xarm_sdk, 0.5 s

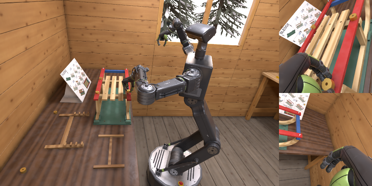R 360 -403 479, 0 0 -100, 98 -18 0, 34, tips 15 22 125, 24 71 126, 6 72 126, -10 40 66, -22 39 60. L 460 138 233, 1 -4 -100, -94 35 -2, 19, tips 15 -29 124, 24 -62 125, 7 -64 124, -10 -43 56, -22 -42 51. Base. Camera 65 1186 831, 25 -84 -48, -94 -32 7
right.set_servo_cartesian([359.6, -403.1, 478.9, -180.0, 0.0, 79.8])
right.set_gripper_position(302)
right.move_thumb(15.2, 22.2, 124.7)
right.move_index(24.1, 71.1, 125.9)
right.move_middle(6.0, 71.6, 125.5)
right.move_ring(-9.8, 40.0, 65.9)
right.move_little(-21.5, 38.8, 59.8)
left.set_servo_cartesian([459.9, 137.6, 233.3, -178.8, -2.0, -110.5])
left.set_gripper_position(165)
left.move_thumb(15.5, -29.2, 124.2)
left.move_index(24.2, -61.8, 125.5)
left.move_middle(6.7, -63.8, 124.3)
left.move_ring(-10.0, -43.0, 55.9)
left.move_little(-21.6, -41.6, 51.0)
base.move(0.0, 0.0, 0.0)

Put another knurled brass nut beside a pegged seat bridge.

right.set_servo_cartesian([359.7, -403.2, 478.8, -180.0, 0.0, 79.8])
right.set_gripper_position(306)
right.move_thumb(15.2, 22.0, 124.7)
right.move_index(24.1, 71.5, 125.9)
right.move_middle(5.9, 71.3, 125.6)
right.move_ring(-9.9, 39.9, 65.9)
right.move_little(-21.1, 38.7, 59.3)
left.set_servo_cartesian([460.1, 136.8, 223.7, -178.8, -2.0, -110.5])
left.set_gripper_position(34)
left.move_thumb(16.9, -40.2, 121.2)
left.move_index(22.4, -56.4, 123.3)
left.move_middle(6.1, -57.9, 122.3)
left.move_ring(-10.1, -43.2, 55.6)
left.move_little(-21.1, -40.7, 51.6)
base.move(0.1, 0.1, 0.0)
